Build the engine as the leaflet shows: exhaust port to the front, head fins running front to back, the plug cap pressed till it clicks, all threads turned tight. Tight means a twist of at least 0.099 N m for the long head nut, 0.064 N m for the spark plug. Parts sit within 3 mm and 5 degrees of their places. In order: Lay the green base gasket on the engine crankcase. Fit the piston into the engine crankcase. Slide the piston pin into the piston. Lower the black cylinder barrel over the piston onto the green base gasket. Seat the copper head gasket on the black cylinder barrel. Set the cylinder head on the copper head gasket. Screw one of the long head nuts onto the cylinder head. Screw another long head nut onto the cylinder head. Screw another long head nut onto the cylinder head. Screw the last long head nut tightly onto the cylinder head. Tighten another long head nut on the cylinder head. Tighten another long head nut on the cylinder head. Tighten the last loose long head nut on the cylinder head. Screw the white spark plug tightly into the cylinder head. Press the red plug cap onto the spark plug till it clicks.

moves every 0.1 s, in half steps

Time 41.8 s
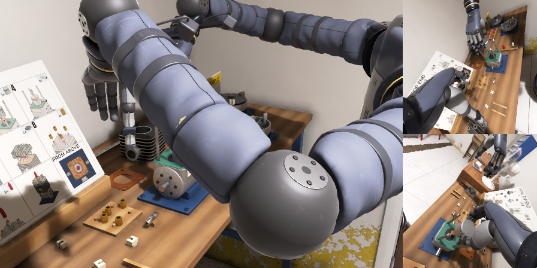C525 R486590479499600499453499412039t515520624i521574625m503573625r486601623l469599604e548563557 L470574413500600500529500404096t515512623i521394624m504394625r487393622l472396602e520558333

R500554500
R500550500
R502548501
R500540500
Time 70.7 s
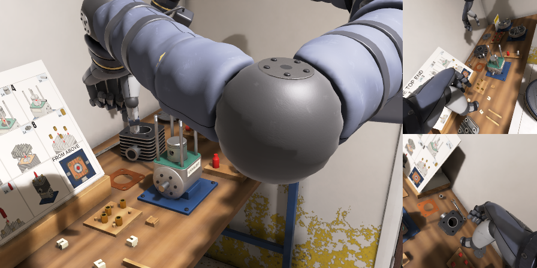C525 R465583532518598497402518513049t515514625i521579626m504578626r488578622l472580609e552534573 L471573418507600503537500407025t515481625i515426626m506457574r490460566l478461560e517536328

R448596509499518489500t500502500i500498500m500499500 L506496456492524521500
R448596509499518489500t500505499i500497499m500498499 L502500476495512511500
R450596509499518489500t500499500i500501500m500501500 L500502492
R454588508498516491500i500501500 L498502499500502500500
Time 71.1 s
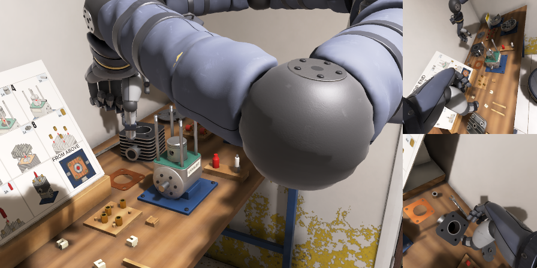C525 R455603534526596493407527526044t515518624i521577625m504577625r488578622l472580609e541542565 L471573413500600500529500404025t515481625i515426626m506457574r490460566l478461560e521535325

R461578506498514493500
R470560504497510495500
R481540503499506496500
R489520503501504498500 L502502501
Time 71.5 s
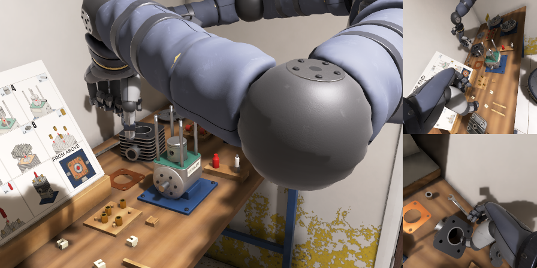C525 R449614535530595490410531531046t515516624i521577625m504578625r488578622l472580609e534549556 L471573413500600500529500404025t515481625i515426626m506457574r490460566l478461560e521535325

R496508501
hold
R500502500
hold
R500504500
R500510500
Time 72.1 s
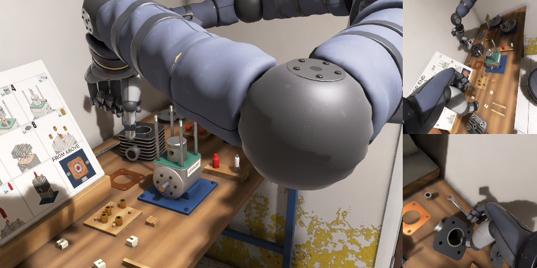C525 R449615535529595490410531532046t515516624i521577625m504578625r488578622l472580609e533549556 L471573413500600500529500404025t515481625i515426626m506457574r490460566l478461560e521535325

R498518501e497496497
R498528501
R498534501
R498542499
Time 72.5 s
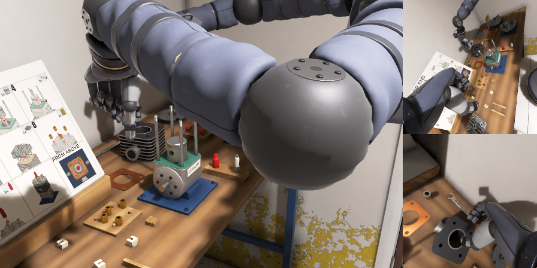C525 R448620535529595490410531532046t515516624i521577625m504578625r488578622l472580609e532551554 L471573413500600500529500404025t515481625i515426626m506457574r490460566l478461560e521535325

R498540501
R499538502
R500532500
R500530500
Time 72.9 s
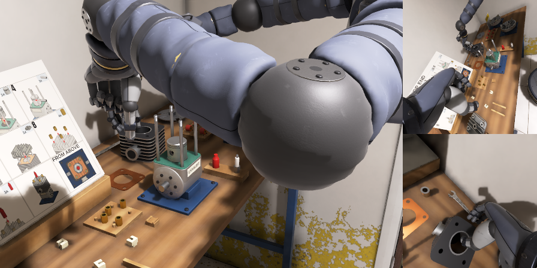C525 R448627535529595490410531532046t515516624i521577625m504578625r488578622l472580609e532555552 L471573413500600500529500404025t515481625i515426626m506457574r490460566l478461560e521535325

R500526500
R500524500
R500518500
R500512500
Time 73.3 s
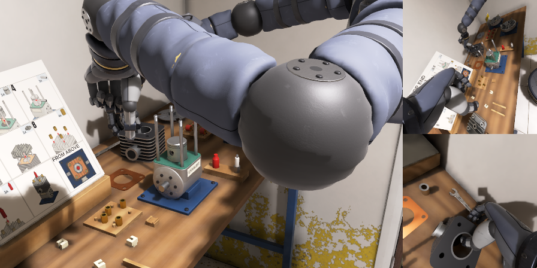C525 R448632535529595490410531532046t515516624i521577625m504578625r488578622l472580609e532557550 L471573413500600500529500404025t515481625i515426626m506457574r490460566l478461560e521535325

R500508500
hold
hold
hold
Rt500505500i500495500m500495500r500495500l500495500
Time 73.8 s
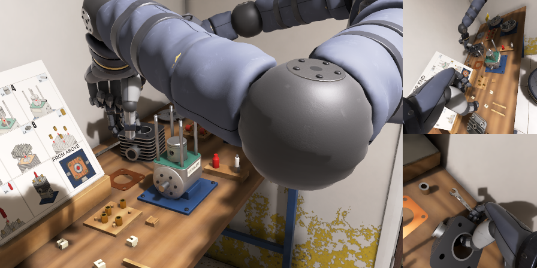C525 R448633535529595490410531532046t515517624i521577625m504578625r488578622l472580609e532558550 L471573413500600500529500404025t515481625i515426626m506457574r490460566l478461560e521535325

hold
Rt500505500i500495500m500495500r500495500l500495500
Rt500504500i500495500m500495500r500495500l500495500
Rt500504500i500495500m500495500r500495500l500495500
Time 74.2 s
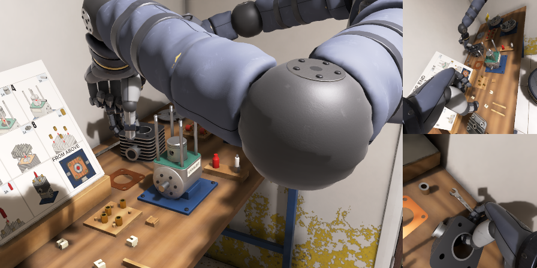C525 R448633535529595490410531532033t515522624i521570625m504570625r488571622l472573609e532558550 L471573413500600500529500404025t515481625i515426626m506457574r490460566l478461560e521535325

Rt500504500i500495500m500495500r500495500l500495500
Rt500504500i500495500m500495500r500495500l500495500
Rt500499500i500495500m500495500r500495500l500495500
Rt500507498i500497499m500499499r500495500l501495500
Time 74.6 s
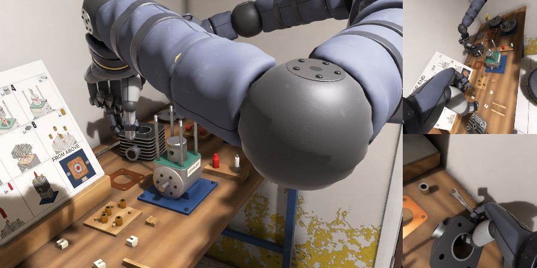C525 R448633535529595490410531532028t515523625i521566626m504566626r488565622l472566609e532558550 L471573413500600500529500404025t515481625i515426626m506457574r490460566l478461560e521535325

Rt501521494i499490497m500496498
Rt503534487i499484494m500493496r500495498
Rt504536486i499483494m500491497r500494498
Rt504536486i500481494m500490497l500499500
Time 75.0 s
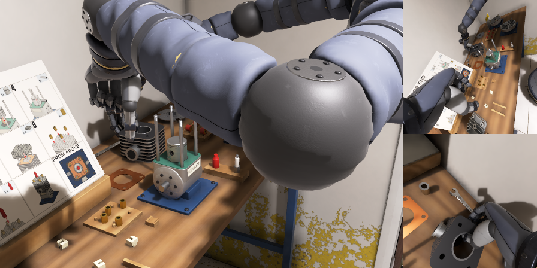C525 R448633535529595490410531532024t515526624i521566625m504566625r487565622l473564609e532558550 L471573413500600500529500404025t515481625i515426626m506457574r490460566l478461560e521535325

R500500500500502500500t504535486r501494498
Rm501491497
R498502499
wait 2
R498500499
